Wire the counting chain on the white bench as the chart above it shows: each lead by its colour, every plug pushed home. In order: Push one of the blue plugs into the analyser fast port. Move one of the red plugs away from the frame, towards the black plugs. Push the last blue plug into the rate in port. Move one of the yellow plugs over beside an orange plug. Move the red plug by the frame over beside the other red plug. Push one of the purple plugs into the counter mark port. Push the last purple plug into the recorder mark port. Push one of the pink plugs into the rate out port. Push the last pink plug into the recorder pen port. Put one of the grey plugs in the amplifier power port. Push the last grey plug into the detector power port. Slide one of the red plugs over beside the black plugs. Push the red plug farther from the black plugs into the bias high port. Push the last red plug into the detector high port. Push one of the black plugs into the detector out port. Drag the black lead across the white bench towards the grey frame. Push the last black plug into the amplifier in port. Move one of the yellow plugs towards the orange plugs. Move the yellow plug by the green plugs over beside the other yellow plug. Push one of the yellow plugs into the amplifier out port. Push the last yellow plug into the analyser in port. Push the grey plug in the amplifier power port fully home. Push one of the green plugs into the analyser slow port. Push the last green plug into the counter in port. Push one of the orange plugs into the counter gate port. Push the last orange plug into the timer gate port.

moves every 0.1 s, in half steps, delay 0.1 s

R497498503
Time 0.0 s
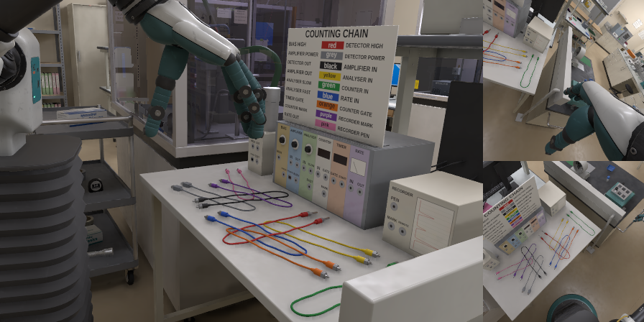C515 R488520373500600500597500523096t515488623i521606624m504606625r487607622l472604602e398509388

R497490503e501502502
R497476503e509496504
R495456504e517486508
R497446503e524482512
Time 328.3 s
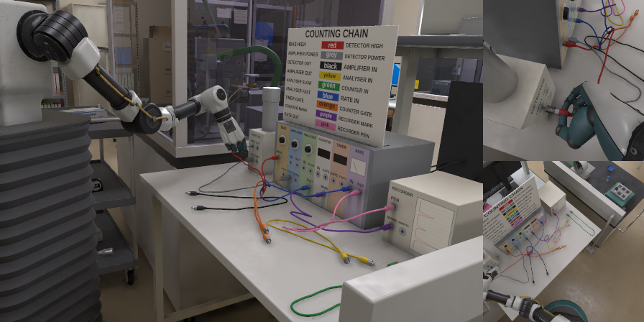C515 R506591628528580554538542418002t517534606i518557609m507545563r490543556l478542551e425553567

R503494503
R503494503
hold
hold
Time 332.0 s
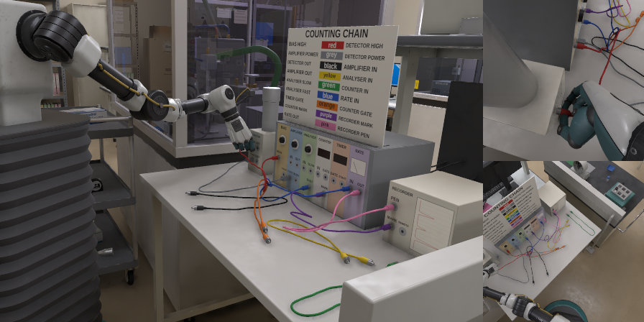C515 R512591632528580553538542417001t515536606i518557609m507545563r490543556l478542551e430544573

Rt502494501i499507499m500499510r500498506l501497506
R496496501t502492501i498509499m500499508l501498507
Rt501491502i498508500m500500506r500500503
Rt500496500i499504500r500500504
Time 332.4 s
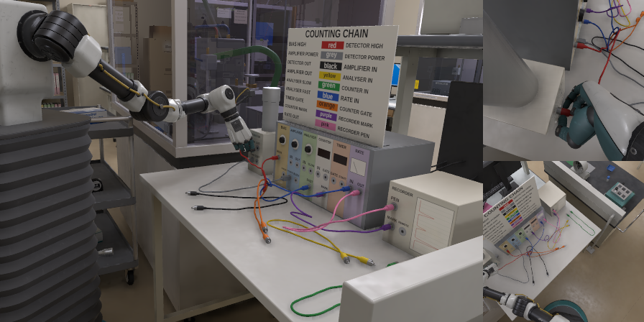C515 R512591632528580553538542418007t517531606i518563607m507543572r490540562l479539557e430544573

Rt500499500i500500501m499500502r500500505l500500501
Rr499500505
Rt500501500i500499500r499500504
hold
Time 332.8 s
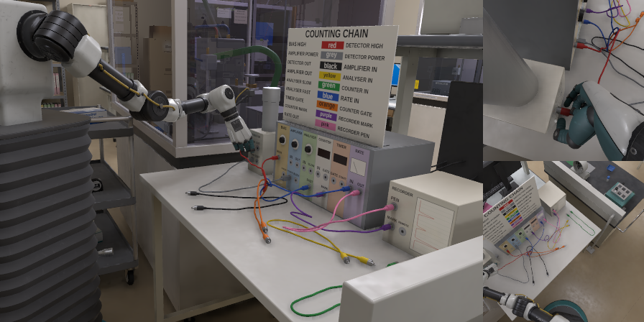C515 R512590632527580553538542417013t517527607i517567608m506543574r490540567l479539559e430544573

Rm500501501
R498498499500500500500
hold
Rr501500500
R497496497r501500499
R496494495
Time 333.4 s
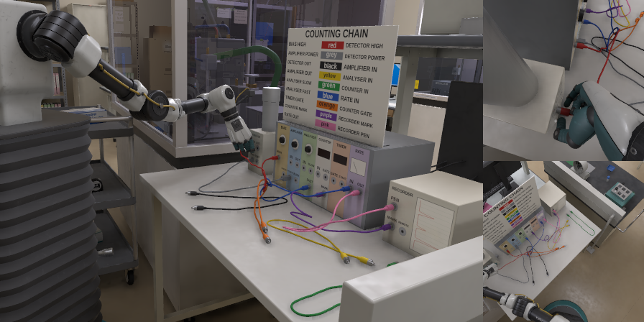C515 R512591632527580553538542417012t517528606i517567608m506544574r490540569l479539559e430544573

R490488488t500499500r500501499
R484480482r500501499
R475472472r500501499
R469466463500496500500t500499500r500501499
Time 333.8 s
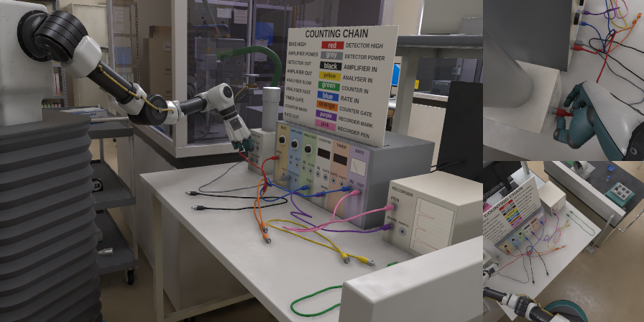C515 R510588630527580553538542417013t517528606i517567608m506544575r490540567l479539559e429547571

R466468456502490501500t500498500i500502500m500500499r500500499
R468474449504480505500
R474484447504468507500
R480494452506454507500
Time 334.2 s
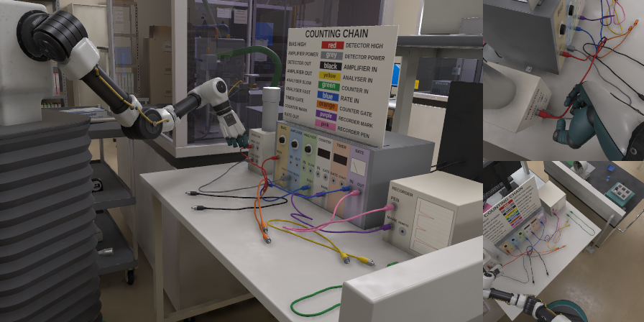C515 R504583621520580557544544422015t517526606i517568608m506544574r490541566l479539559e427556561

R483498457506444505500
R483498461505440503500
R481498464505438503500
R481500464504438501500
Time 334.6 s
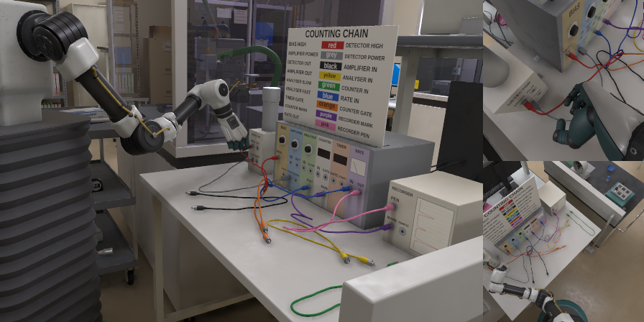C515 R499583612495578563569548446016t517526606i517569608m506544574r490541566l479539559e431563543

R483502463502438501500
R483502461502438501500
R484500459502436501500
R485500454503436503500
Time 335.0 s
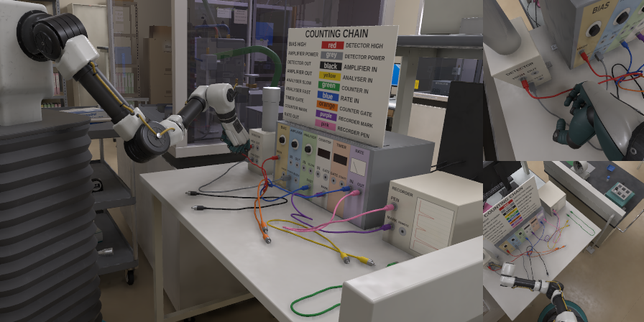C515 R495584604468577556585549481016t517526606i517569608m506544574r490541566l479539559e438561525

R484500453505438503500
R484498451505440503500
R479496450506440500500
R477496448508440500500
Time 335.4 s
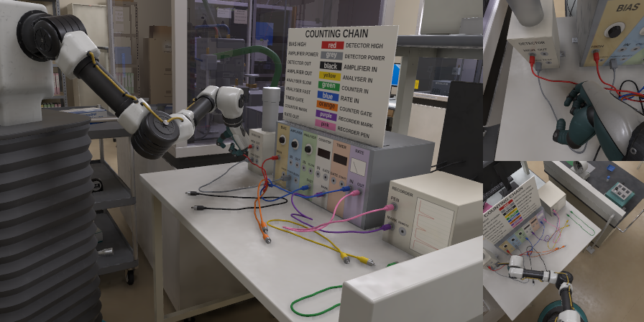C515 R491585594446575538584551520016t517526606i517569608m506544574r490541566l479539559e447552507

R475500449510440499500
R473504450512440497500
R471510450515442496500
R471516452519444494500
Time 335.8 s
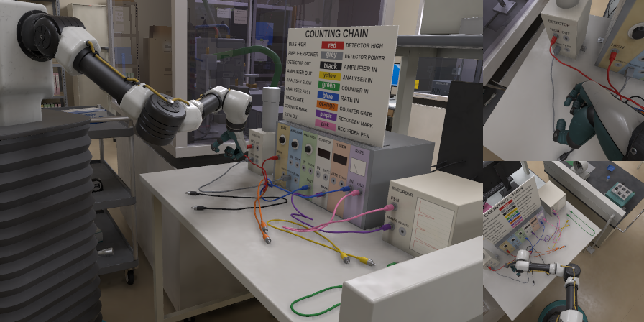C515 R485586583435574518568546557016t517526606i517569608m506544574r490541566l479539559e453540494

R473524451521448492500
R474530453522450489500
R476534453524454489500
R476536453526458488500
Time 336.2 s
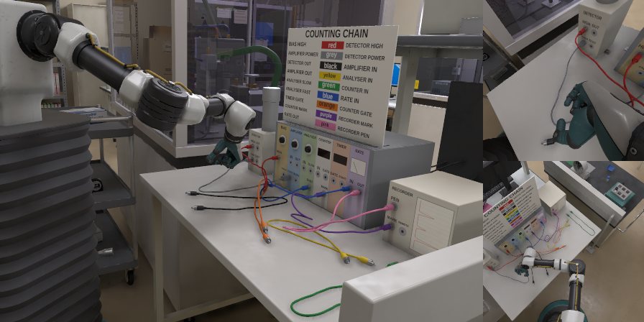C515 R480592573435576505545533583016t517526606i517569608m506544574r490541566l479539559e455530486

R476536453525460486500
R472536454525462486500
R473532458525466486500
R475526465523470487500
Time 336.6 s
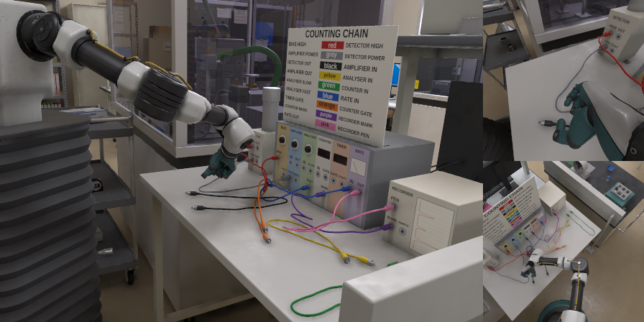C515 R475600563441581502522513597016t517526606i517569608m506544574r490541566l479539559e456524481

R480518473518478489500
R484512482512484492500
R491506490507490494500
hold
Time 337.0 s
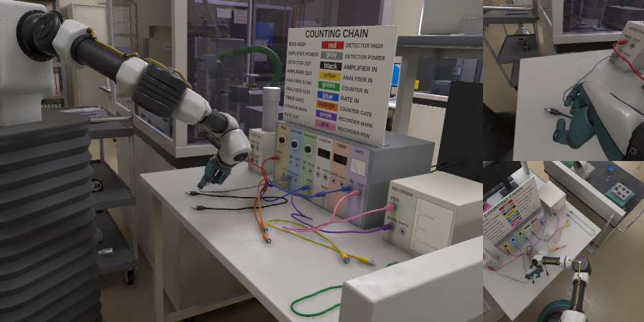C515 R472604558447585504508501600016t517526606i517569608m506544574r490541566l479539559e455522479

hold
hold
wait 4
R492504507
R482514511
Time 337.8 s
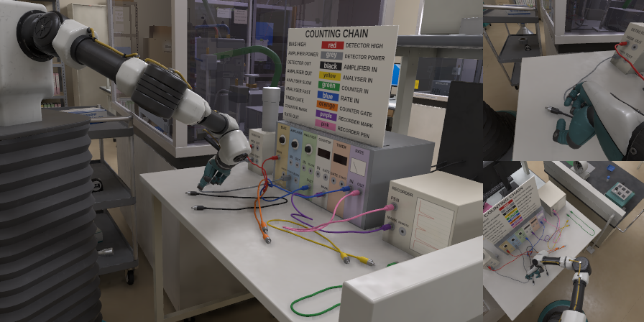C515 R472604558447585503507500600016t517526606i517569608m506544574r490541566l479539559e455522479

R472524519501500502500
R469530522
R476532517
R486530510
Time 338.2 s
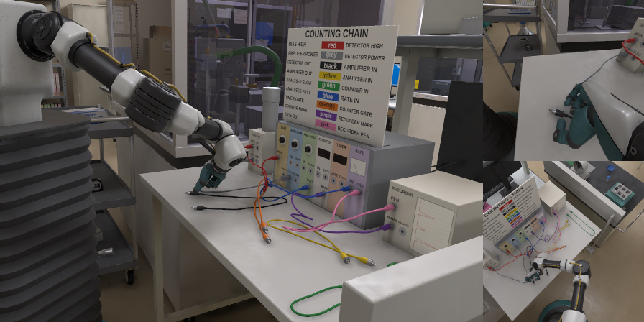C515 R467609561446584504507500600016t517526606i517569608m506544574r490541566l479539559e451531479

R493522504
R494516502
R498506501
Rm500500501
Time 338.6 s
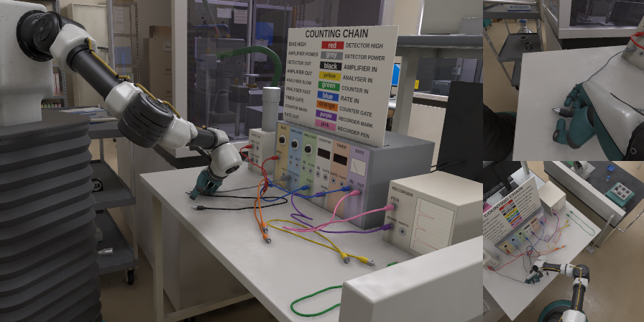C515 R465614563446584504507500600015t517526606i517569608m506544574r490540566l479539559e447538481

hold
Rt500505500i500495500
hold
hold
